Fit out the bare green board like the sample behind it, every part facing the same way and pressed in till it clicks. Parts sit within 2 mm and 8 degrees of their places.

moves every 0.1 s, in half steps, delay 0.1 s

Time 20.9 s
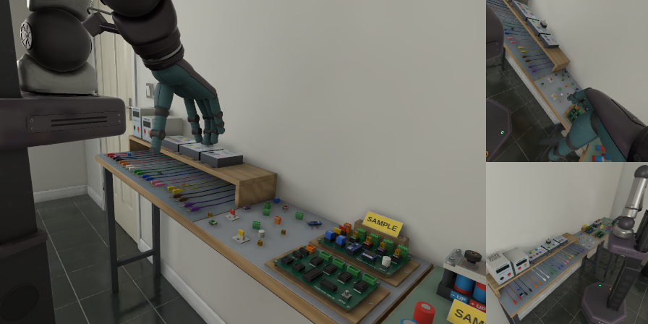C514 R476522374500600500548500588096t515488623i521606624m504606625r487607622l472604602e435400390

hold
Rm500498500
Ri498500500m500481499r500489501l500498501
Ri496500500m500456485r500458494l502476507
Ri495500500m502446462r502437467l506446496
Rm502460457r503451448l507440468
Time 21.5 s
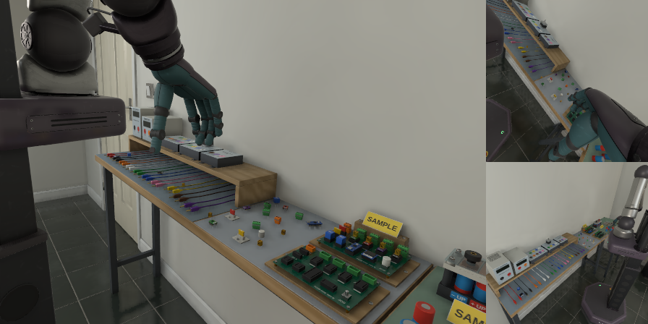C514 R476522374500600500548500588085t515488623i518605624m504571617r487575620l473588608e435400390

Ri498500500m502483470l505463455
Rl501490466
Rm500499494l500500486
Rt500501500i500499500m500500495r500500495l500501494
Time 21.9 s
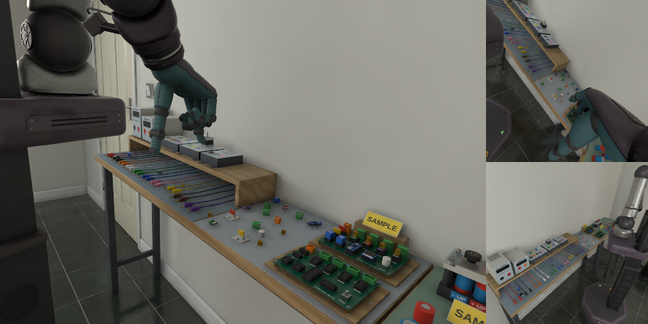C514 R476522374500600500548500588071t515488623i515605624m506543578r490540571l478538564e435400390

R499484502t500512501i500489501
R499462502t500515501i500487501
R499456502t500514501i500485501
R497470501t500513500i500486500
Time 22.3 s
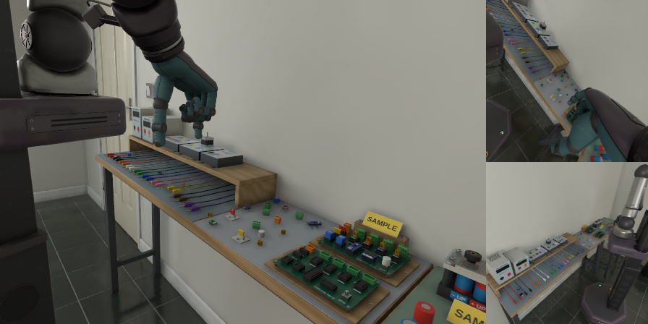C514 R476518374500600500548500588053t515501624i515593625m506543574r490540566l479539560e433399391

Rt500513500i500487500
Rt500513500i500488500
Rt500511500i500489500
R500500500t500509500i500495500
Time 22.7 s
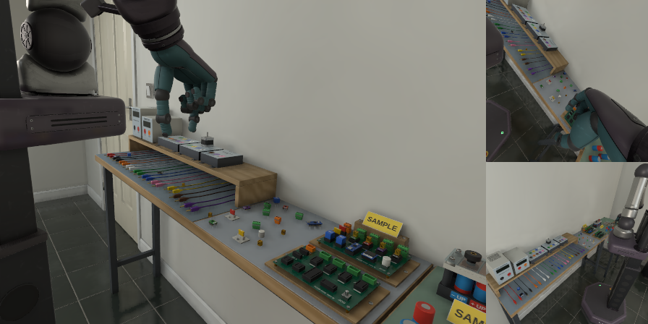C514 R476515374500600500548500588029t515516625i515576625m506543574r490540566l479539560e430398393

Rt500502500i500496500
Rt500502500 B498500493
Rt501508498i501490498r500501499l500500499 B495500479
Rt500502500i499499500r500501500 B490499462
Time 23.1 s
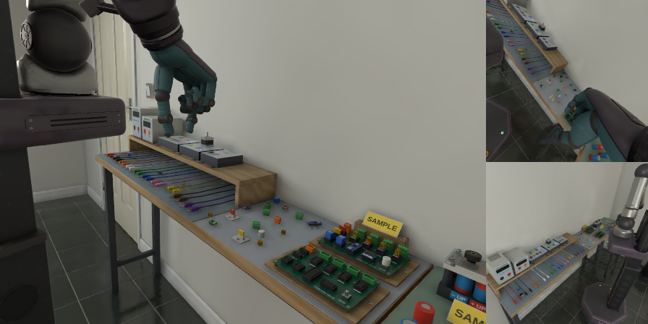C514 R475515373500600500549500587020t515522624i516571625m506543574r490540566l479539560e430398393

Rt501511498i501490498m500500499r500500499 B486499447
Rt499497501i499504501m500500501r500500501 B484499438
Rm500500501l501500501 B483499434
Ri499506501 B484499435
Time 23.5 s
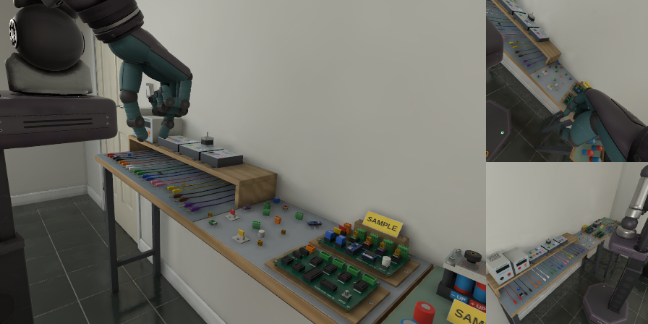C514 R468516355500600500563500578013t516527624i516567625m506543574r490540566l478539559e427398383

Rt500498500 B486500442
B488500453
Rr500500499 B492500468
B496499485
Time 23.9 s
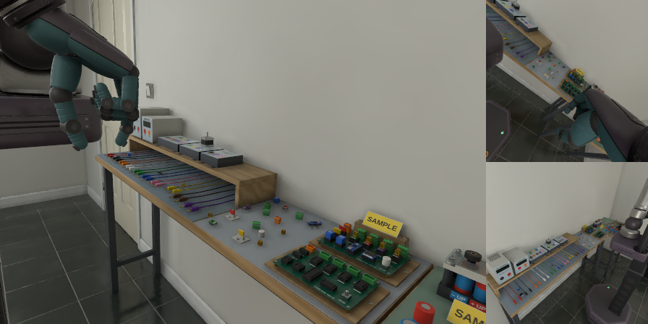C514 R457515339500600500575500567018t515523624i515570625m506543574r490540567l479539560e422398373

hold
hold
hold
hold
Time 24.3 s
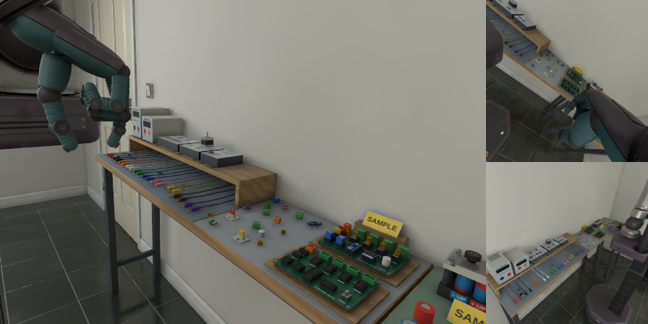C514 R457516338500600500576500566018t515523624i515570625m506543574r490540566l479539560e421398372

hold
hold
R508498501500500502500
R522496500500500504500
R542492498497502510500
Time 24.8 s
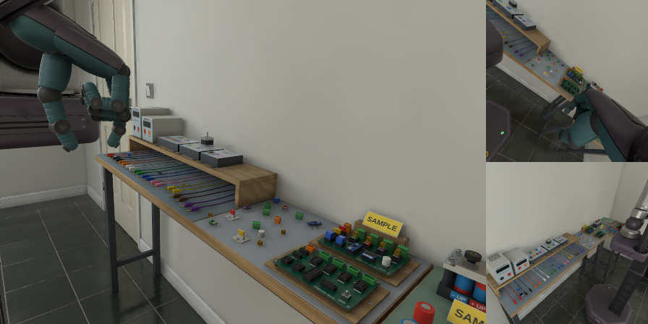C514 R457515338500600500576500566018t515523624i515570625m506543574r490540566l479539560e421398372

R564488500495502512500
R590480505493504513500
R613474515493506513500
R636466529491510513500e523502516
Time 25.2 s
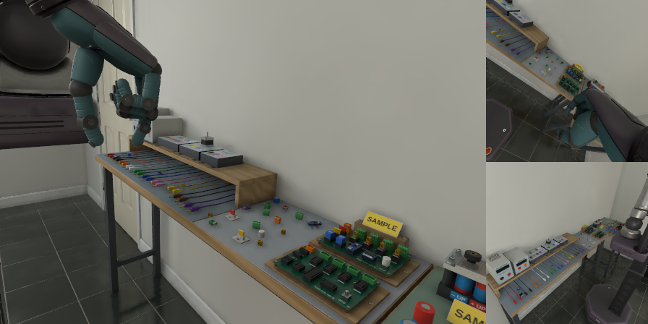C514 R467513337493600498576507565018t515523624i515570625m506543574r490540566l479539560e424398373

R654456547489512509500e522502518
R668446568490514503500e522502522
R674438591492516497500e524502526
R672432615495516491500e523502528
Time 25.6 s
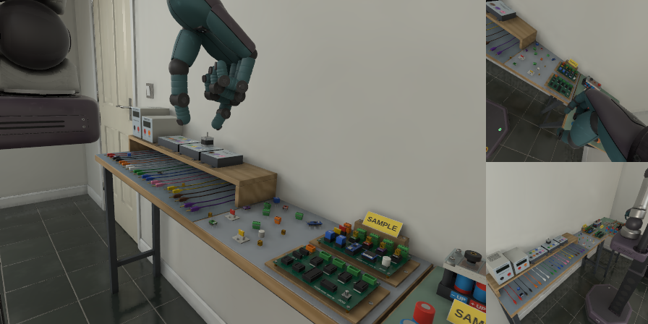C514 R492506344486599493579516559018t515523624i515570625m506543574r490540566l479539560e428399376

R662428632499516488500e521502530
R645424643504516484500e519500530
R625426645508514483500e515500528
R601430636509512485500e512500523
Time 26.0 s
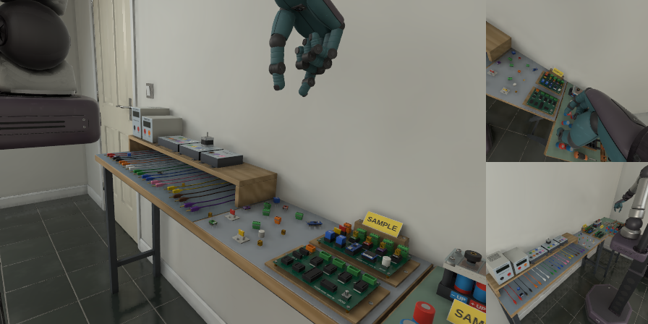C514 R522494365490599492585512551018t515523624i515570625m506543574r490540566l479539560e432399381

R575442618511510487500
R552454589509508489500
R529470557507506493500
R511484527
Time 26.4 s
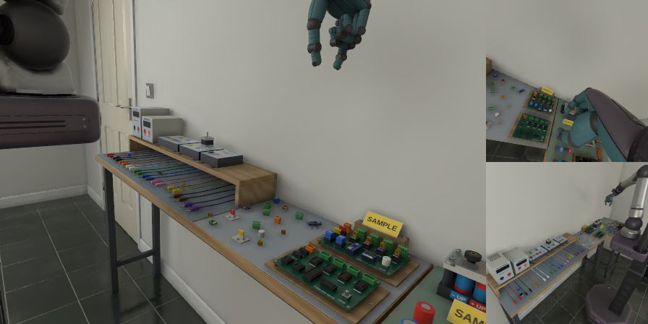C514 R538484387498600498589503546018t515523624i515570625m506543574r490540566l479539560e434399385

R501494508502500498500
hold
hold
hold
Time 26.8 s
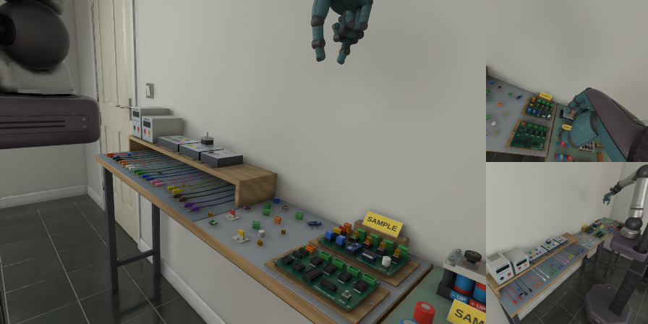C514 R540482391500600500589500545018t515523624i515570625m506543574r490540566l479539560e435399386

R498500500
hold
hold
R496498500
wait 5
R498500500
R498506500e498508498
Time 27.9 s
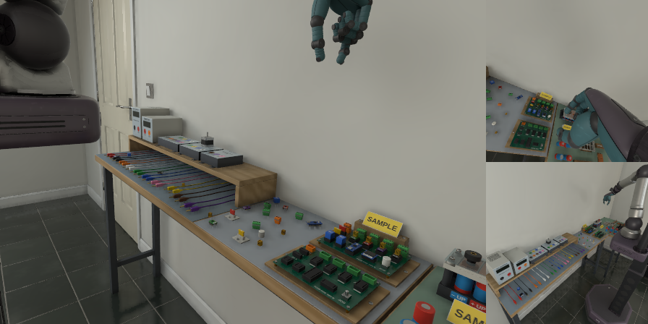C514 R539482391500600500589500545018t515523624i515570625m506543574r490540566l479539560e434399386

R498516500e498516498
R496526498e498526498
R496534498e498536500
R498542500e498546500
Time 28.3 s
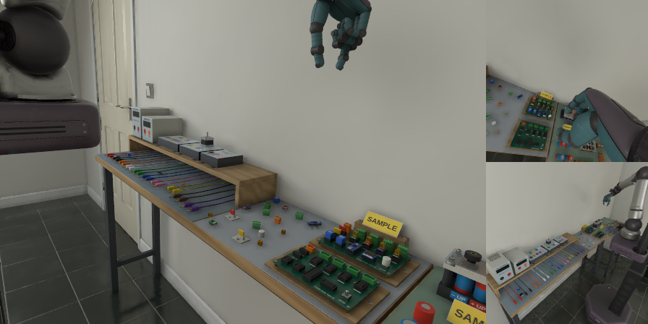C514 R539485391500600500589500545018t515523624i515570625m506543574r490540566l479539560e434402386

R498550500e500552500
R498558500e502554500
R498564500e504554498
R498560500e502552498
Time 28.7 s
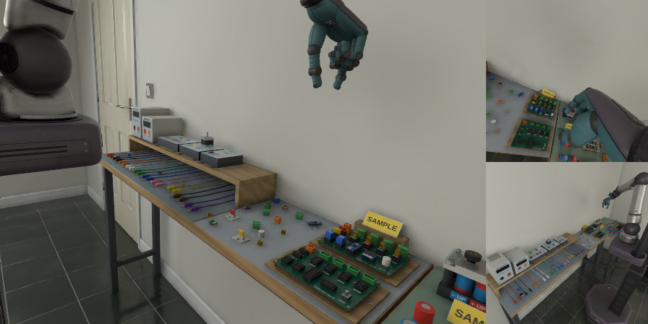C514 R539495391500600500589500545018t515523624i515570625m506543574r490540566l479539560e435410386

R498554500e500550500
R498548500e500550500
R498546500e498550500
R498548500e498550500
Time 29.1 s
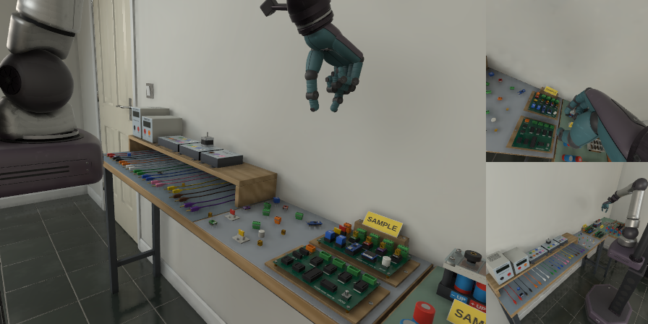C514 R539505391500600500589500545018t515523624i515570625m506543574r490540566l479539560e435419385

R498546500e498550500
R498550500e500550500
R498548500e500550500
R498548498e500550502
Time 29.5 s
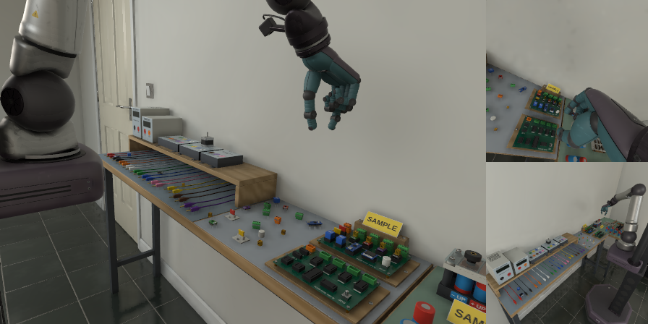C514 R539514391500600500589500545018t515523624i515570625m506543574r490540566l479539560e435428385

R498550500e500550500
R498548500e498550500
R496548500e498550500
R496550498e498550500
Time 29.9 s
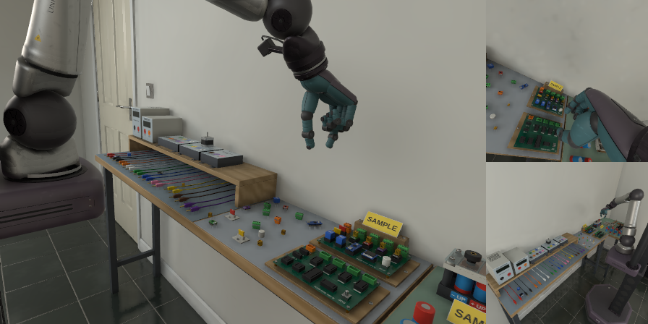C514 R539523391500600500589500545018t515523624i515570625m506543574r490540566l479539560e435437385

R498548500e500550500
R498548500e500550500
R498548500e500550500
R498548500e500550502
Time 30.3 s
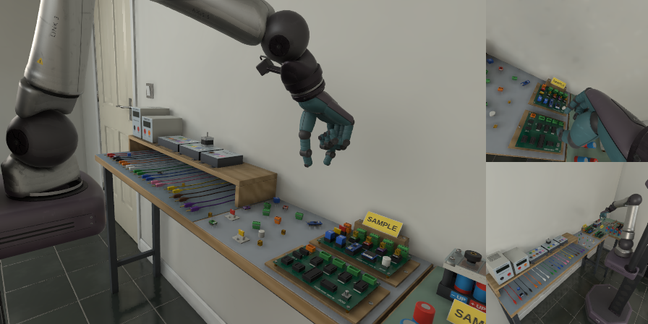C514 R539531391500600500589500545018t515523624i515570625m506543574r490540566l479539560e435446385

R498548500e500550500
R498548500e500550500
R498548500e498550500
R498548500e500550500
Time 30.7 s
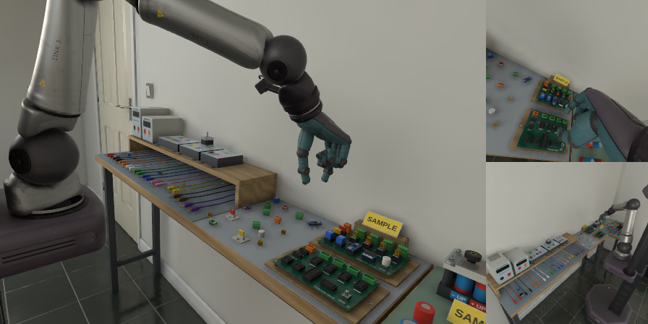C514 R539540391500600500589500545018t515523624i515570625m506543574r490540566l479539560e435455385

R498548500e500550500
R498548500e500550500
R498550500e500550500
R498550498e500550500
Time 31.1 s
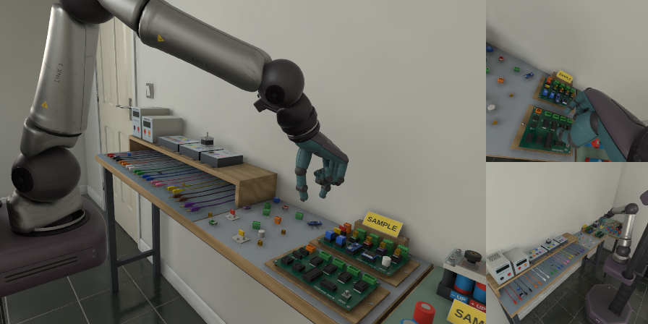C514 R539549391500600500589500545018t515523624i515570625m506543574r490540566l479539560e435464385

R498548498e500550500
R498542500e498550502
R498532500e496546502
R498522500e496534502
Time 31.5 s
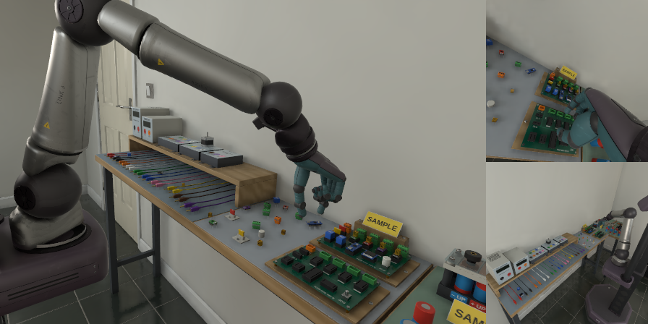C514 R539557391500600500589500545018t515523624i515570625m506543574r490540566l479539560e435472385

R498514500e498520502
hold
R498502500
hold
